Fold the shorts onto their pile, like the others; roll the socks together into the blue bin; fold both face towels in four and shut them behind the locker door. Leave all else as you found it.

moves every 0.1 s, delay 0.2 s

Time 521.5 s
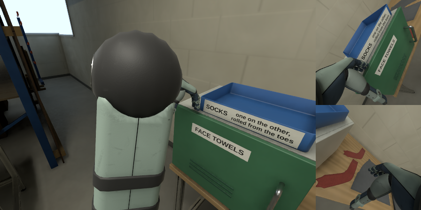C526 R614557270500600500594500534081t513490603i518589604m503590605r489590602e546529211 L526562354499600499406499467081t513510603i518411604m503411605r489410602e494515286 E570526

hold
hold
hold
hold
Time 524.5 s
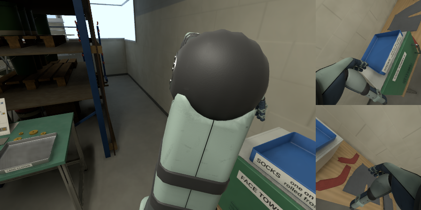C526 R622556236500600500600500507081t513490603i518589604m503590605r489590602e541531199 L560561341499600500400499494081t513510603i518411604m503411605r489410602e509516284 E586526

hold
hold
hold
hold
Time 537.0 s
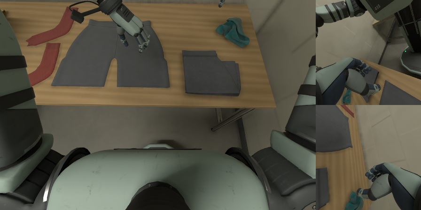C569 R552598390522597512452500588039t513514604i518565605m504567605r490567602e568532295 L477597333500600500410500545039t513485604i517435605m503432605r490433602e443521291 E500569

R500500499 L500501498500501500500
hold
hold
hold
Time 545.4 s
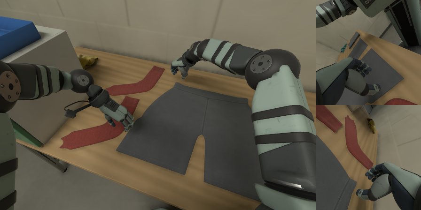C549 R522620399515598515428500570040t513513604i518566605m504566605r490567602e555551310 L462620319500600500405500532040t513487604i518435605m503434605r490434602e440533279 E488549

R500526501499496502500 L501527496
R500524499 L500524497
R499520498500499500500 L499520498
R500515498 L499516499
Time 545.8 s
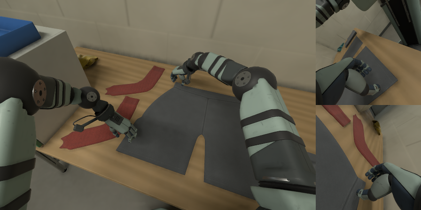C549 R523633401511598513423500564040t513513604i518566605m504566605r490567602e554564313 L463633317500600500405500532040t513487604i518435605m503434605r490434602e444538283 E488549

R500511498 L500511499
R500507498 L500507499
L500503499
R499500498
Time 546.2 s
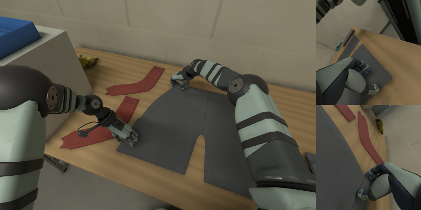C549 R523641401511599513422500563040t513513604i518566605m504566605r490567602e553569314 L463640316500600500405500532040t513487604i518435605m503434605r490434602e444543285 E488549

hold
hold
R500500498 L499501499
hold
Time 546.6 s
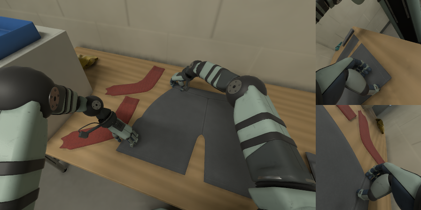C549 R523642401511598513422500563040t513513604i518566605m504566605r490567602e553570314 L463641316500600500405500532040t513487604i518435605m503434605r490434602e444544286 E488549

R500501498 L500502499
R500502498 L500503499
R500503498 L500504498
R500503498 L499503498
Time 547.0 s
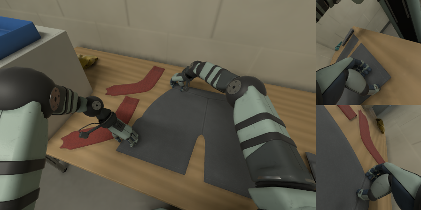C549 R523643401511599513422500563040t513513604i518566605m504566605r490567602e553571314 L463642317500600500405500532040t513487604i518435605m503434605r490434602e444544286 E488549

R500503497i500500501 L500502499
L500502500
R500504498
R500504498
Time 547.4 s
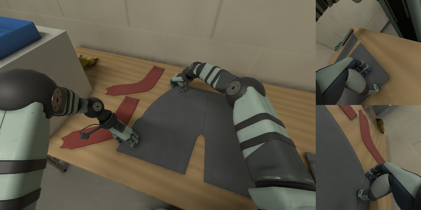C549 R523643401511598514422500563040t513513604i517565605m504566605r490567602e553571315 L463644317500600500405500532040t513487604i518435605m503434605r490434602e444545287 E488549

Ri501501500
Rt500501500i501502500
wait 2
L500500499
Ri500502500 L500501499
Rt500501500 L500502499
L500502499
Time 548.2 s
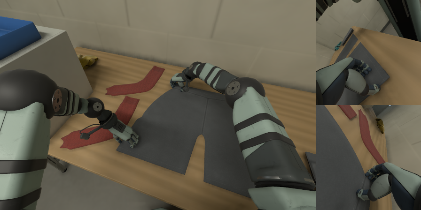C549 R523643402511598514422499563040t513513604i518565605m504566605r490567602e552572315 L463644317500600500405500532040t513487604i518435605m503434605r490434602e444546287 E488549

Ri500503501 L500502499
hold
L499502499
Rt500501500 Li500499501m500500501
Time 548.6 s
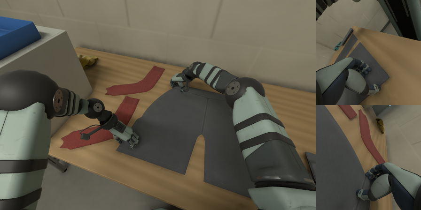C549 R523643402511598514422500563040t513513604i517565605m504566605r490567602e552572315 L463645317500600500405500532040t513487604i517435605m503434605r490434602e444546287 E488549

hold
Ri501503500
Rt500502500i500499500m500498500r500498500 Lt500498500i500501500m500502500r500502500
Rt500506500i500496500r500495500 Lt500494500i500504500r500505500
Rt501518497i500490498m500495499r500493500 Lt501482497i500510498m500505499r500507500
Rt502529492i500483496m500492498 Lt502473492i500516496m500509498
Rt503532489i500481495m500490498r500495500 L499502500t502474491i500517496m500510498r500506500
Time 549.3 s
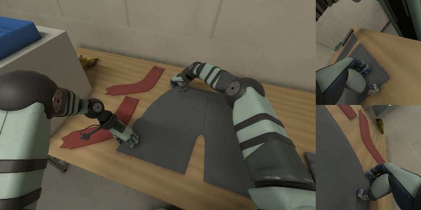C549 R523643402511598514422499563037t512514605i517564605m504564605r490564602e552572315 L463645317501600500405500532036t513484604i517436605m503435605r490437602e443546288 E488549

Rt502521492i500487497m500492498r500495500 Lt501487496i500511498r500505500
Rt501504499i500495500m500496500r500494500 Lt500502501i500503500m500504500r500506500
Rt500499501i500497500r500495500 L499500498500501500500t500505503i500501501m500501501r500505500
Rt500496502i500499500m500500501r500498500 Lt499508503i500499501m500499501r500502500
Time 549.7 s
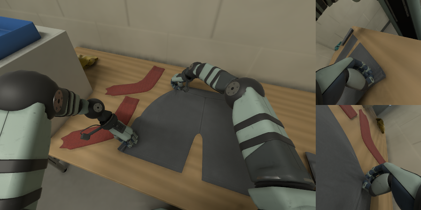C549 R523644401511598514422500563003t513538599i518551603m504556603r490558602e552572315 L463645317500600500405500532002t514461599i517450603m503444603r490443602e443546287 E488549

Rt499489503i500505501m500503501r500503500 L499501499500500500500t499512504i500494502m500497502r500497500
Rt499485504i500508502m500505502r500505500 Lt499514504i500491502m500496502r500494500
Rt499485503i500509502 Lt499514503i500491501m500495501
Rt500488503i500509502m500504501 Lt500513502i500492501m500495501
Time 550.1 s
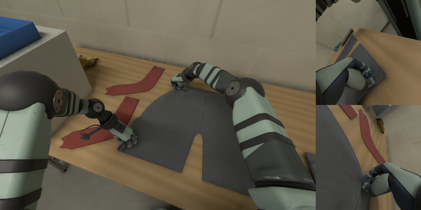C549 R523643401511598514422500563007t513533601i518551603m504555604r490555602e552572315 L463645317500600500406500533007t513467601i517450604m503445604r490446602e443546287 E488549

Rt501490502i500508502 Lt500511502i501494501
Rt501492501 Lt500509501i501494501
Rt501499500i500501500m500499500r500498500 Lt500502501i501497501m500500501r500502500
Rt501506499i500498499r500496500 Lt501495499i500501500r500504500
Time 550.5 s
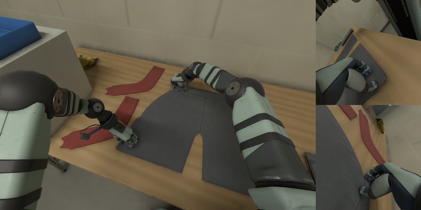C549 R523643402511598514422500563026t512520604i517558605m504559605r490559602e552572315 L463645317500600500405500533024t512479604i517443605m503442605r490441602e443546288 E488549

Rt501516497i500492498m500496499r500495500 Lt502483496i500507498m500503499r500505500
Rt503527491i500486496m500493497 L500502499t503474491i499513496m500506498
Rt504534484i500481493m500490496 Lt503470487i499516495m501508497
Rt504527485i499484494m500491497r500498500 Lt503475486i499515494m501509497r500502500
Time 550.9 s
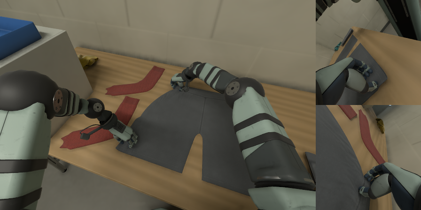C549 R523643402511598514422500563022t512523604i517557605m504558605r490556602e552572315 L463645317500600500405500533020t513476604i518443605m503443605r490445602e443546288 E488549

Rt504521489i499485494r500498500 Lt503481489i500514495m500507498r500503500
Rt504520489i499484494m500492498r500497500 Lt503480488i500515494m500507498
Rt504521488i500482493m500492497r500497500 Lt503480489i500516494r500503500
Rt504522487i499481492m500490497r500497500 Lt503479488i499517494m500508498r500503500
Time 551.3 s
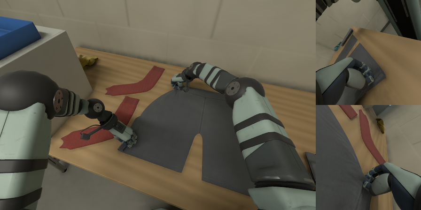C549 R523643401511598514422500563001t512538599i517551604m503553603r490553602e552572315 L463645317500600500405500533000t514461599i517449603m504449603r490448602e443547288 E488549

Ri499481492r500497500 Lt503478487i499518493
Ri500480492r500497500 Li498519492m500509497r500503500
Rt506524486m501490496 Lt502476486i497519492
Ri501479491r500498500 Lt501476485m501509496r500503500
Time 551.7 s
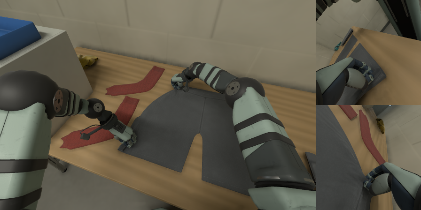C549 R523644401511598514422500563001t511539600i514551604m503552604r490550603e552572315 L463645317500600500405500533000t515461600i519450604m503450604r490451602e444546288 E488549

hold
Rt506525485m501490496r500498499 Lt501475485i493519492r500502500
hold
Ri500478491 Lt501475484m501509496r500502500
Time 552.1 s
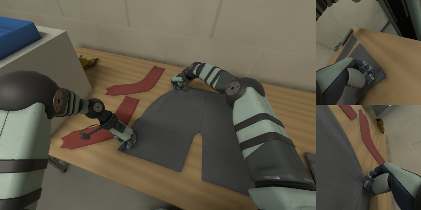C549 R523643402511598514422500563000t512539601i516551605m503552604r490548603e552572315 L463645317500600500405500533000t517460601i523451604m503452604r490453603e443546288 E488549

Ri500478490m500489495 Li494520491
Rt505525484r500499500 Lt501474483
Rt504526484i498478490m500488495r500498500 Li495521490m501509496r500502499
Li499522490
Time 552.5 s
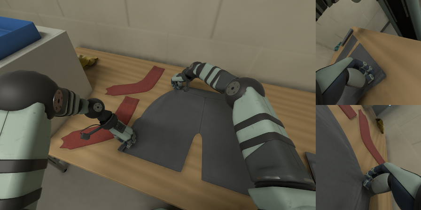C549 R523643402511598514422499563000t514538601i519551605m504552605r490547602e552572315 L463645317500600500406500533000t515460601i519450605m503453604r490454603e443546288 E488549

hold
hold
Rt505527483i500477489r500499500
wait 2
R500502498 L499500499
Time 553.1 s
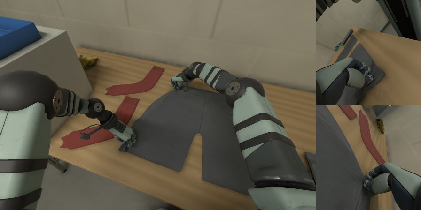C549 R523643402511598514422499563000t512538601i516551605m504551605r490546602e552572315 L463645317500600500406500533000t514460601i517449605m503453604r490455602e443546288 E488549

R501500497 L500497499
R501497497 L501493499i499523489
R501494497 L502489498
R502490497t504524485i499479490m500489495 L504486496
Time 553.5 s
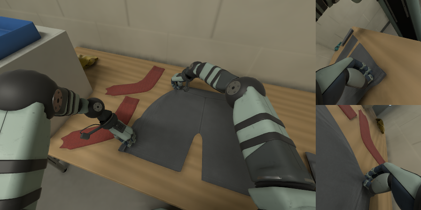C549 R523643401511599514422500563000t513539601i518551606m504551605r490545602e553571314 L464644317500600500405500533000t514460601i517449605m503453604r490455602e444546287 E488549

R502489497t503518491i499483493m500491496r500499500 L505484496
R502489497t502510496i500487496m500494498 L506484496
R502489498t502509497i500488496 L506484496e495489494
R502490498501499501500t501510496 L507484496e494488493
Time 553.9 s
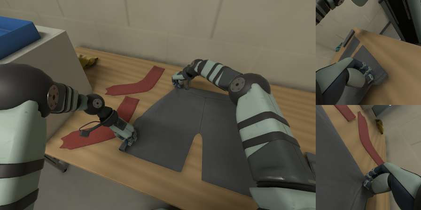C549 R524639401511598513422500563000t513538601i518551606m503551605r490545602e554568314 L465638316500600500405500533000t515460601i518449605m503453604r490455602e445542285 E488549

R502490497502498503500i499488496r500499500 L508483496
R502490497503497504500t502512495 L509483495
R503490497503497504500 L511483495
R503490497502497503500 L513483495e501490492
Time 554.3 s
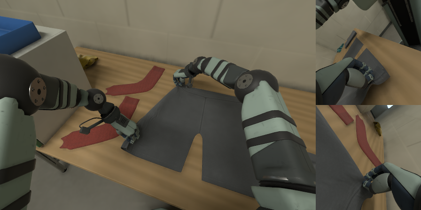C549 R525635400507598516421496561000t513537602i518549606m503550605r490544603e558565313 L470630314500600500405500533000t515460601i518449605m504453604r490456602e446534280 E488549

R503491497502498503500m500494498 L514482494e497489491
R503491497503497504500 L514482494
R504490497503497504500 L515482493
R504491497502497503500r500499500 L517481493
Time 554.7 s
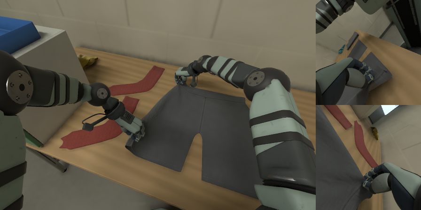C549 R526632400502598519419491558000t513537603i518549606m503550605r490544602e561563312 L475623313500600500406500533000t515460601i518449605m504453604r490456602e446530277 E488549

R504492497502497503500 L519481493
R504492496503497504500t501513495 L520481492e500491491
R505491496503498504500 L520481492e497491491
R505491496502498504500 L521480491
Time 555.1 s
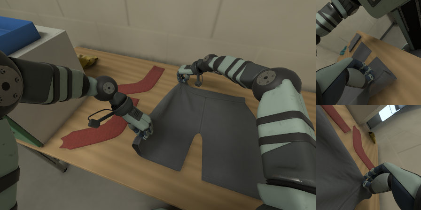C549 R528628399496597523417484554000t513537603i518549606m503549606r490543603e565562311 L483615310500600500406500533000t515460601i519449605m504453604r490456602e449525272 E488549

R504492497502497503500i498488495 L523480491
R504494497502497503500m501494497 L522481492
R504494497502498503500 L520483493
R503495497502498502500t502513494 L515487494
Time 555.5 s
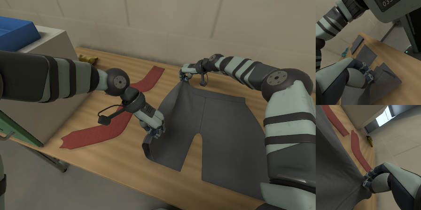C549 R530625399490596526416478550000t513537603i518549606m503549606r490543603e570561309 L493607307500600500406500533000t515460601i519449605m504453604r490456602e450521267 E488549

R502495498 L511491495e498498499
R500497498500499501500r500499500 L505495496
hold
hold
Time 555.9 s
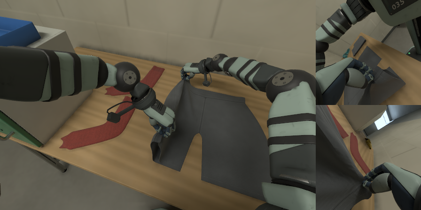C549 R531623398487595528415474547000t513537603i517549606m503549605r490543603e572562308 L499602305500600500405500533000t515460601i519449605m504453604r490456602e451519264 E488549

hold
hold
hold
B497494500
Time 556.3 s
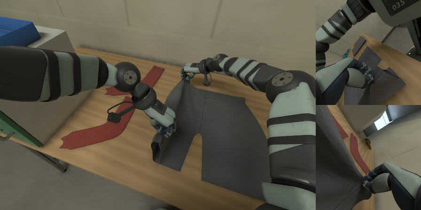C549 R531624398486595527415474547000t513537603i517549606m503549605r490542603e572562308 L499602305500600500406500533000t515460601i519449605m504453604r490456602e451519264 E488549

B491484500
L502499498 B484473500
B479464500
B474456500
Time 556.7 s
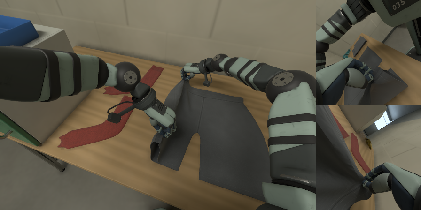C549 R532624398486595527415475547000t513537603i517549606m503549605r490542603e573562308 L500602305501600500406501533000t515460601i519449605m504453604r490456602e451518264 E488549

B471449500
B469446499
B468445499
B469446500
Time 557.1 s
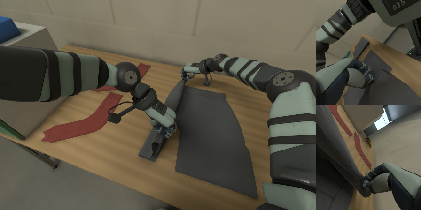C549 R531623398486595527416474547000t513537603i517549606m503549605r490542603e573562308 L499602305500600500406500533000t515460601i519449605m504453604r490456602e451518264 E488549

B471449500
B474455500
R498499499 B478463500
B484472500
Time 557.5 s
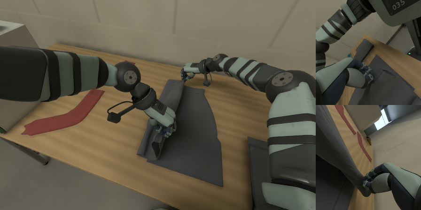C549 R531624398486595527416474547000t513537603i517549606m503549605r490542603e569562310 L499602305500600500406500533000t515460601i519449605m504453604r490456602e447519265 E488549

B490482500
hold
hold
hold
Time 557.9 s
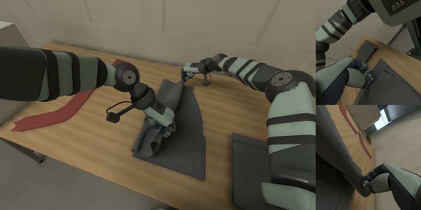C549 R530624398486595527416474547000t513537603i517549606m503549605r490542603e571562309 L498602305500600500405500533000t515460601i519449605m504453604r490456602e449519265 E488549

hold
hold
hold
hold
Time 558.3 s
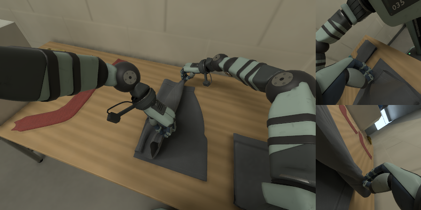C549 R531624398486595527415474547000t513537603i517549606m503549605r490542603e573562308 L499602305500600500406500533000t515460601i519449605m504453604r490456602e451519264 E488549

hold
hold
hold
hold
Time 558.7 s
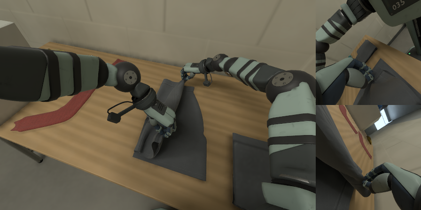C549 R531624398486595527415474547000t513537603i517549606m503549605r490542603e573562308 L499602305500600500406500533000t515460601i519449605m504453604r490456602e451519264 E488549

hold
hold
hold
Le491502504
Le479502505
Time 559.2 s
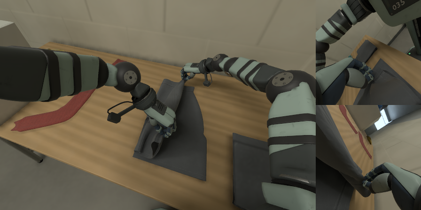C549 R531624398486595527415474547000t513537603i517549606m503549605r490542603e573562308 L499602305500600500406500533000t515460601i519449605m504453604r490456602e451519264 E488549

Le472504507
L499499499e471506508
Le473508509
Le474510509
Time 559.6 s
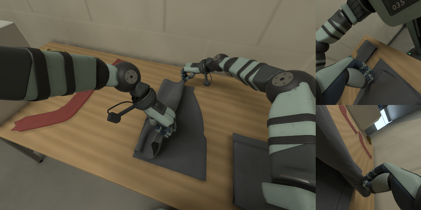C549 R531623398486595527415474547000t513537603i517549606m503549605r490542603e573562308 L499602305500600500406500533000t515460601i519449605m504453604r490456602e440519266 E488549

Le475512510
Le477514511
Le480516511
Le482517512
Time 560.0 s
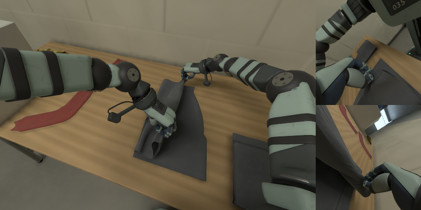C549 R531624398486595527415474547000t513537603i517549606m503549605r490542603e573562308 L499602305500600500406500533000t515460601i519449605m504453604r490456602e432523269 E488549

Le484519512
Le486520513
Le488522513
Le490523514
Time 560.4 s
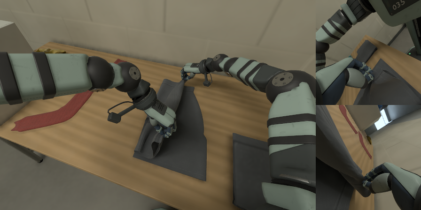C549 R531624398486595527415474547000t513537603i517549606m503549605r490542603e573562308 L499602305500600500406500533000t515460601i519449605m504453604r490456602e423529273 E488549

L500500499e493524514
L501500498e496522513
R500500498 L504502496e501515509
R500501498501499501500 L508504495
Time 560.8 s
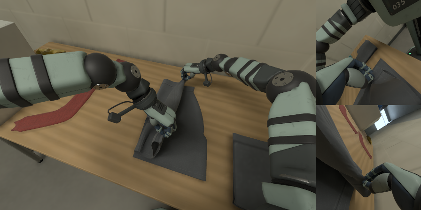C549 R531624398486595527415474547000t513537603i517549606m503549605r490542603e573562308 L499602305500600500406500533000t515460601i519449605m504453604r490456602e418539279 E488549

R501503498501498502500 L513507492
R502504498501498503500 L518510491
R502505498500498503500 L520512490
R502505497501497503500 L521513489
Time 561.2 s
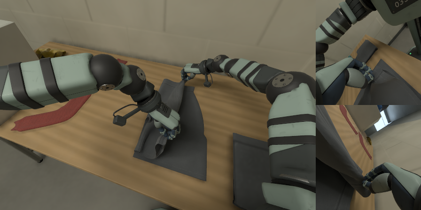C549 R532624398484595528415473545000t513537603i517549606m503549605r490542603e573563308 L503604304500600500406500533000t515460601i519449605m504453604r490456602e420543282 E488549

R501506497501497504500 L520513489
R502505498501497504500 L519514490
R503506498501498503500 L518514491
R502506497501498503500 L517514492
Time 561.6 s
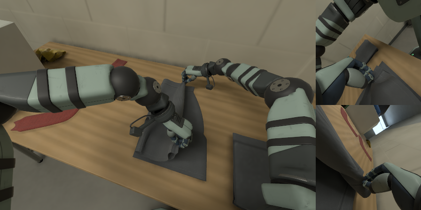C549 R532627397478594528415468542000t513537603i517549606m503549605r490542603e575568309 L512610299500600500406500533000t515460601i519449605m504453604r490456602e426546285 E488549

R502506497501497504500 L516514492500500501500
R502505497501497504500 L515515492501500502500
R503505498500498503500 L514516492502500503500
R502505498500498503500 L513516493502500504500e520508505
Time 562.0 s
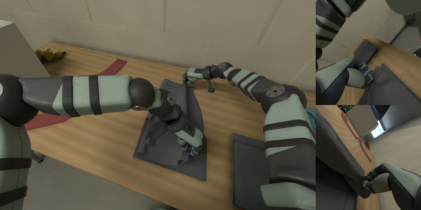C549 R533630397472592528415463538000t513537603i517549606m503549605r490542603e575574309 L520616296499600500406499533000t515460601i519449605m504453604r490456602e434549288 E488549

R502506497501497503500 L513515493502500504500
R502506497501497503500 L513515493502500504500
R502505497500498504500 L512516493502500505500
R502505497500498504500t502515494i500487495 L511517494501500505500
